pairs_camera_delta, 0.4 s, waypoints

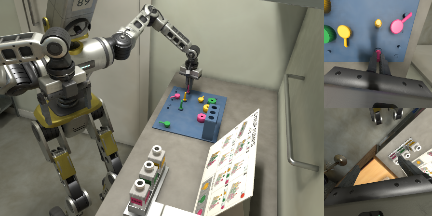R -262 10 822, -5 80 60, 74 -37 55, 110. L 149 -117 1610, -5 80 60, -86 -34 38, 9. Base. Camera 920, 5 -80 -60

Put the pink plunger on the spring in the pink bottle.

L: position x=-17 y=-21 z=-99 rotation rx=-0.1 ry=+0.0 rz=-0.1 grip=-3 | base forward=+0 left=+0 turn_left=+0.0
